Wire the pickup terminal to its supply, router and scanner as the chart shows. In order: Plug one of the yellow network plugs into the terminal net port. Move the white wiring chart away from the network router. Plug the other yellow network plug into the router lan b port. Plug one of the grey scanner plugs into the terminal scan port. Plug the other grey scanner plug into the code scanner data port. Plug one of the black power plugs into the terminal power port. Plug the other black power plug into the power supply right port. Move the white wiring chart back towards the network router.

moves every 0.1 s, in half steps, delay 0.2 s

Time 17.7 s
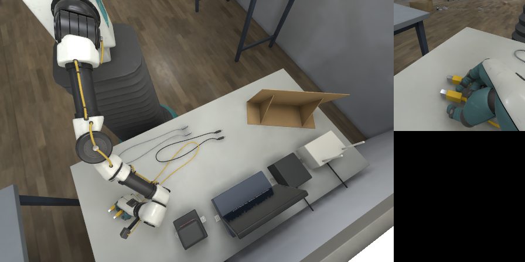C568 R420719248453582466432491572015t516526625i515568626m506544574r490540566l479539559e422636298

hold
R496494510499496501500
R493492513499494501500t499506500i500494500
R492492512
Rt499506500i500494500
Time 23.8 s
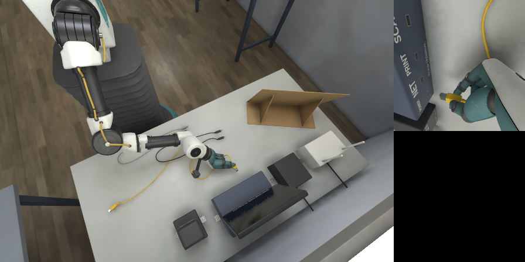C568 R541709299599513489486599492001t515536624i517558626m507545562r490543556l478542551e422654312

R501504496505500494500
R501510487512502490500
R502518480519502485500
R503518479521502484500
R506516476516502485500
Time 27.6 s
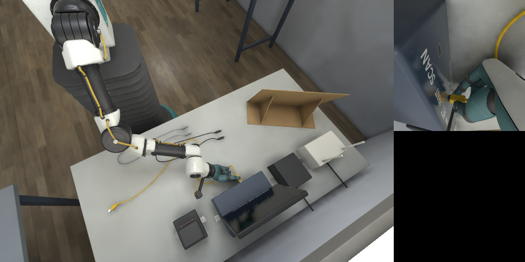C568 R547713284599503488498600508000t509538623i516558626m507545562r490543556l478542551e431654313

hold
hold
R512490490t511530486i507467483
R514490488t512534483i508464480
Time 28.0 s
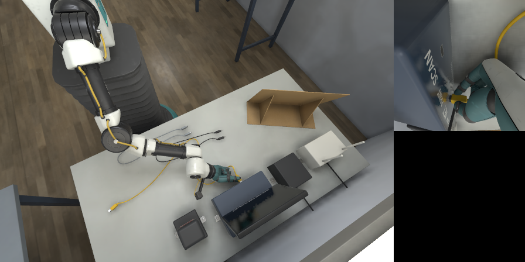C568 R548713283599503488498600508000t507538623i516558626m507545562r490543556l478542551e432654313

R514490485i508463479
R514490485
Rt513534483
hold
hold
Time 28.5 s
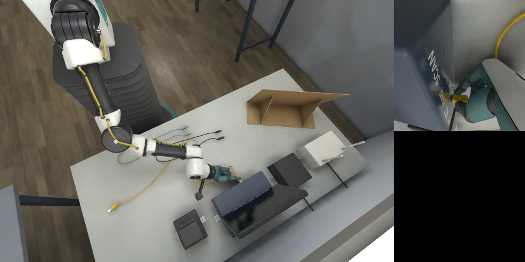C568 R548713283599503489498600509000t505539622i516559626m507545562r490543556l478542551e432653313

hold
R508490500t513530486i507466482m500499501l500500501
R503488508t512514495i504481492m500498504r500500503l501499503
R503488508494500503500t510495501i500500498m500500506r500497505l501498507
R503486506492500506500t508488502i498507499m500499507r500498505l500498505
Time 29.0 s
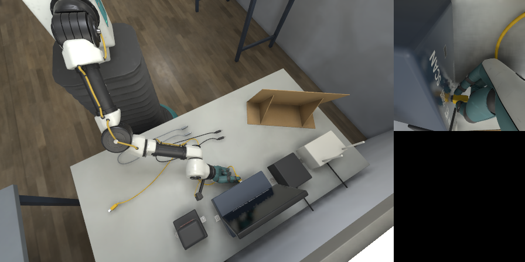C568 R548712283599504489497600509000t506539622i516559626m507545563r490543556l478542551e431653312

R499486501489500512500t507487502i498508500m500500506l500499503
R494484503488500519500i498507500m499501504r500500502l500500502
R486484501485500525500t500497500i499503500m499500502r500500502
R483482495483500530500i499500500m500500502r500500502l501500502
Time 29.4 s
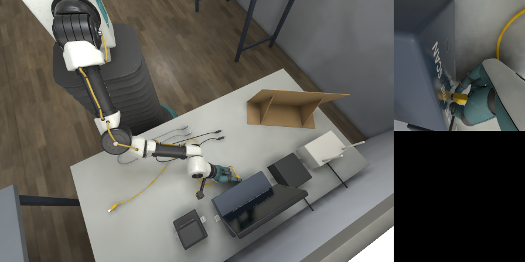C568 R548711283599508488492600504012t516528624i515566625m507544571r490541562l478539557e431652311

R477478492481500535500i500499500r500500502
R479472494480500536500r500500502
R483470501483500530500m500500501r500500502
R492472506484500526500i500499500
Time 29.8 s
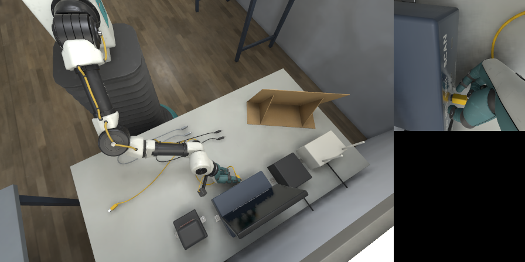C568 R544709282596526487473596493014t515526624i515568625m507544573r490541564l479539559e431648308

R495470512484500526500
R496466513483500530500
R493462516480502533500
R496462516481502535500
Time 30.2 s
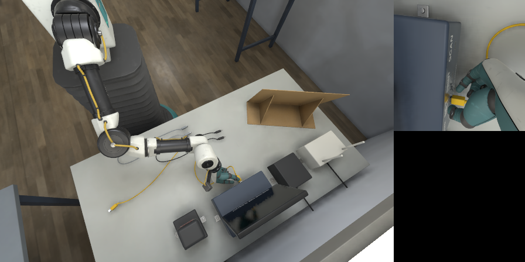C568 R542705282589542483455588482014t515526624i515567625m507544574r490541566l479539559e434647308

R496464516481500532500
R496468513484500529500
R495476512487500523500
R496480507491502516500
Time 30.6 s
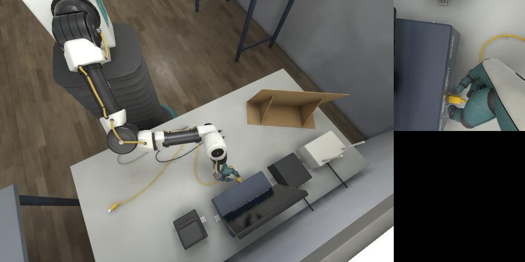C568 R541699285579557477438574473014t515526624i515567625m507544574r490541566l479539559e441650313

R497488506495502509500
R497494503
R499496501499500501500
hold
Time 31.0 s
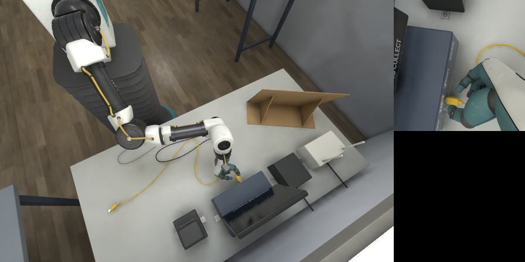C568 R540696286573563473431566469014t515526624i515567625m507544574r490541566l479539559e445652316

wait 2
Rt500499500i500502500
Rt500491502i500511502
Rt500478502i500525501
Rt500468500i500532499
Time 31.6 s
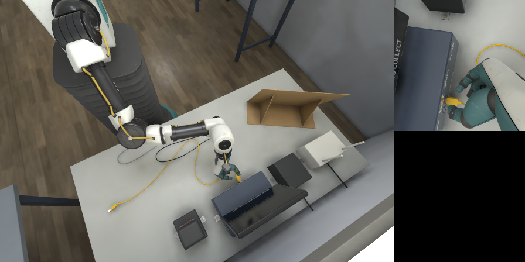C568 R540696285572564473431565469014t515526624i515567625m507544574r490541566l479539559e445652317

Rt500471497i500526496
Ri501514497
Rt500492498
hold
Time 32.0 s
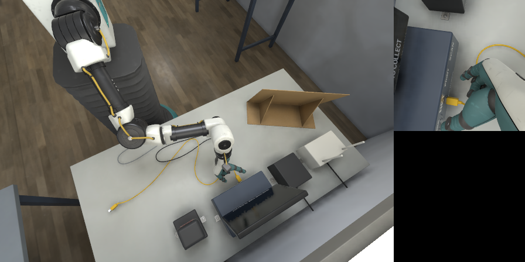C568 R540696285572564473431565469065t515493624i515601625m506544574r490541566l479539559e445652317

hold
hold
R497496521497500492500t500511501i499488501
R494494541492500482500t500515501
R492496561489500471500t500514499i500488499
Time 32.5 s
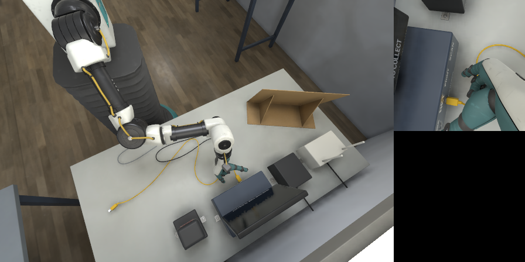C568 R540696285572564473431565469072t515488623i516605624m506544574r490541566l479539559e445652317

R490494567487498464500t500511494i500488489
R488496566487498461500t500512486i501486482
R487496559489496459500t501511484i501489485
R489496550490494461500t501510488i501491492
